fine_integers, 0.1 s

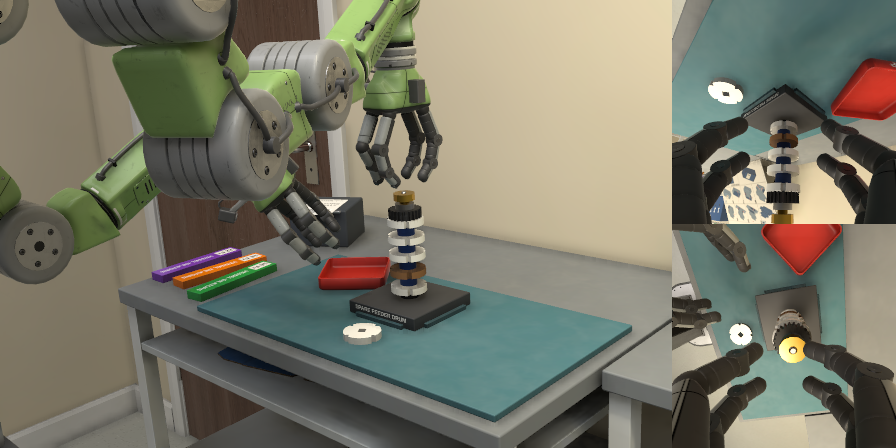R 576 -2 1102, -2 -1 -100, 99 -14 -2, 36, tips 18 -26 147, 18 26 147, -18 26 147, -18 -26 147. L 498 90 1007, 44 -43 -79, 70 71 0, 65, tips 18 41 146, 18 -41 146, -18 -41 146, -18 41 146. Base. Camera -279 -789 1353, 65 71 -27, 72 -69 -7
57612,-195,110162,-23627,-20611,318,3570,1842,-2609,14667,1842,2561,14655,-1842,2557,14654,-1842,-2558,14654,49801,8960,100690,9539,23199,-3278,6549,1843,4077,14629,1842,-4072,14637,-1842,-4071,14638,-1842,4074,14637,0,0,0

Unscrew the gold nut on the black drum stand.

58523,323,110165,-24473,-19712,58,3616,1842,-2611,14671,1842,2565,14643,-1842,2565,14643,-1842,-2565,14643,49712,8943,100747,9557,23182,-3273,6592,1843,4088,14627,1842,-4060,14641,-1842,-4058,14641,-1842,4061,14640,-2,1,1
